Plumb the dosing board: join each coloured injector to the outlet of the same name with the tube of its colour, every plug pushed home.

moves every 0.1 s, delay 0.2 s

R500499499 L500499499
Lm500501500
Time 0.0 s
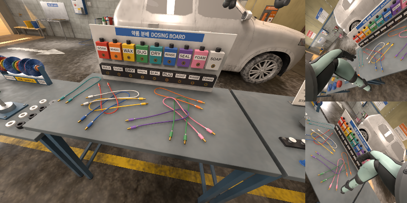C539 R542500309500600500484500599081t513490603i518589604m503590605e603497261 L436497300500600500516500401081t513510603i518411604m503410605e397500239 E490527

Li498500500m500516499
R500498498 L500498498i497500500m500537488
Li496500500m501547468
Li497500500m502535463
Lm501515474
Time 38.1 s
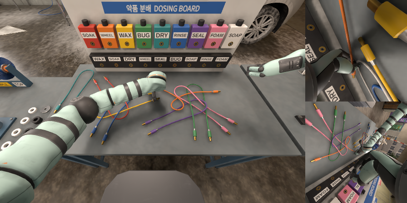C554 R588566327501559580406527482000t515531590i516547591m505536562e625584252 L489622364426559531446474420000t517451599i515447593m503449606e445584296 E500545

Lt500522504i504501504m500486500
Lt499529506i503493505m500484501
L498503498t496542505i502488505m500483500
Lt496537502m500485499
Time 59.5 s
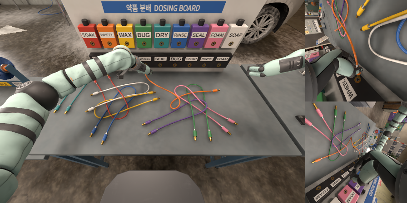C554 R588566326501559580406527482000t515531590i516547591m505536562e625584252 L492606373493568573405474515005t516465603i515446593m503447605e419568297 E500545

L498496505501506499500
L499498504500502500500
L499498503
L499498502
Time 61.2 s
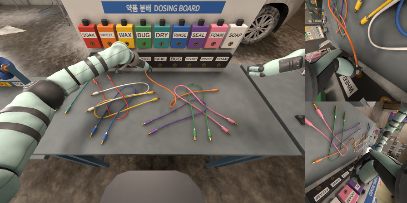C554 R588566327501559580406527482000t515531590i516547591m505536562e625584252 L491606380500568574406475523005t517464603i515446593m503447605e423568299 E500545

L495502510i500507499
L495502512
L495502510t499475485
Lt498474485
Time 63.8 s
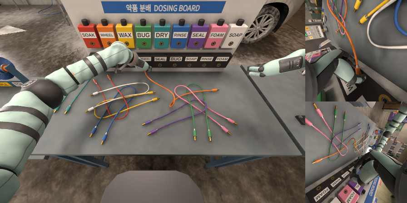C554 R588566326501559580406527481000t515531590i516547591m505536562e625584252 L491606380500567574406475522030t514486603i515444594m503444606e422567299 E500545

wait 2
Re504494496
Re513482487
Re518473481
Re517469480
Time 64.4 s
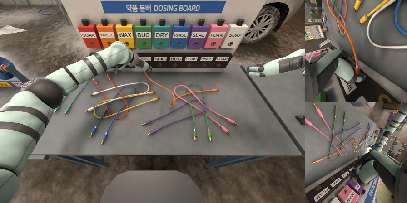C554 R588566326501559580405527481000t515531590i516547591m505536562e626583251 L491606380500567574406475522028t514484603i515444594m503444606e422567299 E500545

Re515466480
Re512466482
hold
Li500501500
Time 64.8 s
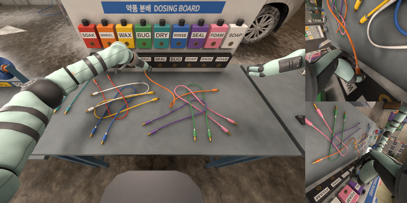C554 R588566327501560580406527482000t515531590i516547591m505536562e633569242 L491606380500567574406475522028t514484603i515444594m503444606e422567299 E500545

hold
Re500497501
hold
L498495496t499511499i500503498m502518482
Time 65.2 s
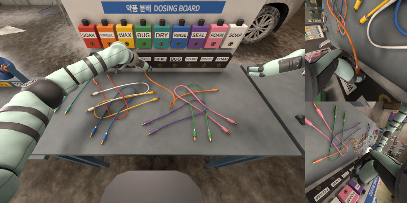C554 R588566327501559580406527482000t515531590i516547591m505536562e635565239 L491606380500567574406475522028t514484603i515444594m503444606e422567299 E500545

L498484491501498500500t498514495m503520457
L498475480501496500500t499511495m504517459
L498472464501494500500t499504494m501503475
L495473455502491500500t500498493
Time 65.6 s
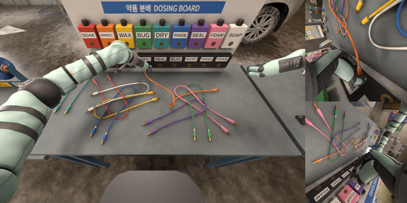C554 R588566327501560580405527481000t515531590i516547591m505536562e635564239 L490603378499567574406475521026t513492602i515446592m504461587e420566298 E500545

L484475454502490500500t500496493
L471477460501491500500t500495495
L461479468501491500500t500496497
L455479474501490500500t500495499
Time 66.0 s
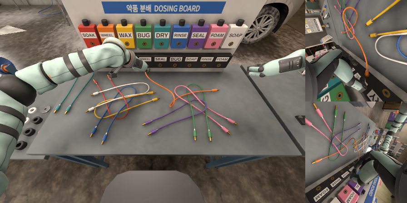C554 R588566327501559580405527481000t515531590i516547591m505536562e635564239 L487592361490565576404474509026t513493594i515446592m505464562e407559294 E500545

L452479477501490501500t500496499
L451479479501490501500t501495500
L451478479501490500500t501495500
L451479479501490501500t501495500
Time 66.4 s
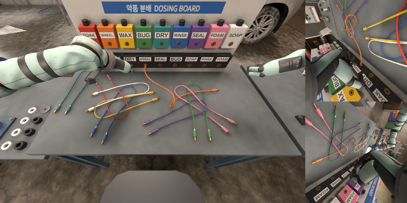C554 R588566327501559580406527481000t515531590i516547591m505536562e635564239 L468583349479563575404474494020t513488591i515446592m505464562e391551283 E500545

L451479479501490501500t501494500
L453479480501490501500t500494500
L456480481501491501500t500495500
L461483483501493501500t500495500
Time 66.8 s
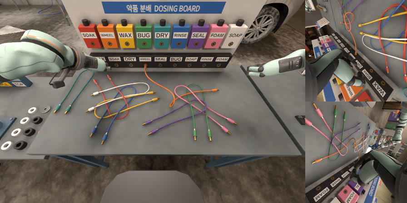C554 R588566327501559580406527481000t515531590i516547591m505536562e635564239 L447574341467561572406474480014t514481591i515446592m505464562e378542266 E500545

L469486487501495501500
L479490491t500496500
L490495496
Lt500497499
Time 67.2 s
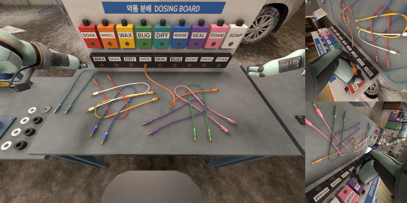C554 R589566327501559580406527481000t515531590i516547591m505536562e635564239 L430567334459559570409473469008t514475591i515446592m505464562e373533249 E500545

hold
Lt500498500
Lt500498500
Lt500498500
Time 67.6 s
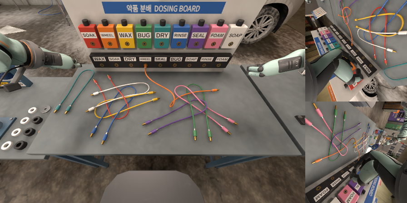C554 R588566327501560580406527481000t515531590i516547591m505536562e635564239 L427566333459559569409473469005t514472591i515446592m505464562e372531246 E500545

Lt500501499i500502499
L501499499t501493496i502510496m500500498
Lt500498500i500504500m500499500
Lt500499499i500502499m500500501
Lt501491495i501509495m500500499
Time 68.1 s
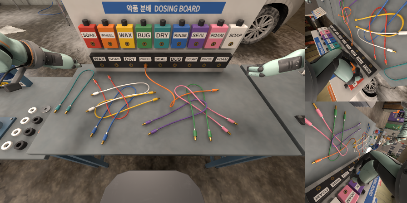C554 R588566327501559580406527481000t515531590i516547591m505536562e635564239 L428566333458559569409473469000t515470589i515450591m505464562e372531246 E500545

Lt500503501i500500501m500500501
Lt501495498i501506498m500500499 B502506500
Lt499503503i499497503m500500501 B506518500
L496500500t500503502 B510532500
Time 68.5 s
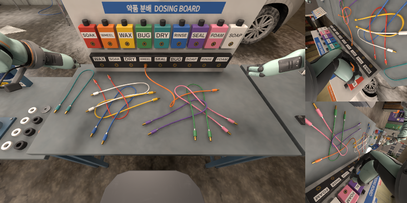C554 R588566327501559580406527481000t515531590i516547591m505536562e635564239 L428566333458559569409473469000t515466588i516455590m505464562e372531246 E500545

B514544500
B516551500
B517554500
B516552500
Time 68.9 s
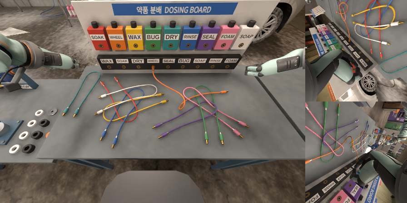C554 R587566327501559580406527481000t515531590i516547591m505536562e637564239 L426566334458559569409473469000t515469590i515453592m505464562e374531245 E500545

L504496497500500500500 B514544500
B510533500
B506520500
hold
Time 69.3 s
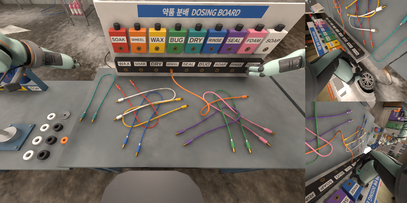C554 R589565327502560580406528481000t515531590i516547591m505536562e637564239 L428567333459560569409473469000t515469590i515453592m505464562e374531246 E500545

L505497498
hold
hold
hold
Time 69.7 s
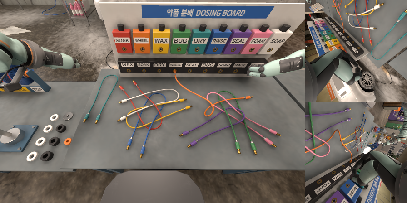C554 R589566327501559580405527482000t515531590i516547591m505536562e635564239 L428566333459559569409473469000t515469590i515453592m505464562e372531247 E500545

hold
hold
hold
hold
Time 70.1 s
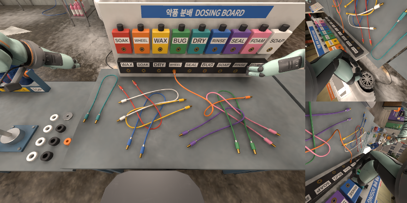C554 R589566327501559580406527481000t515531590i516547591m505536562e636564239 L428566333459559569409473469000t515469590i515453592m505464562e373531246 E500545

Rt499485511m499496505
Rm499500509
Rt499487509m499504511
Rt499492504m500504511
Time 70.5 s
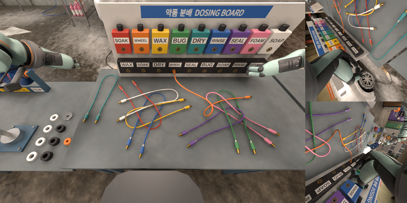C554 R588566327501559580406527481004t514525597i516547591m505534565e635564239 L428566333459559569409473469000t515469590i515453592m505464562e372531246 E500545

Rt499495503m500503509
Rt499496502m500501508
Rm500501507
Rt500498501m500501507
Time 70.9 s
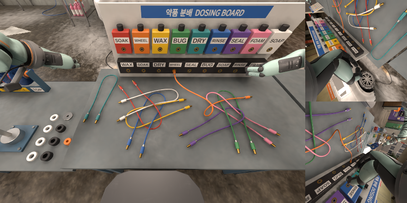C554 R588566327501559580406527481016t513514603i516548591m505538577e635564239 L428566333459559569409473469000t515469590i515453592m505464562e372531246 E500545

Rm500501507
Rm499502507
Rm500502507
Rm500503507
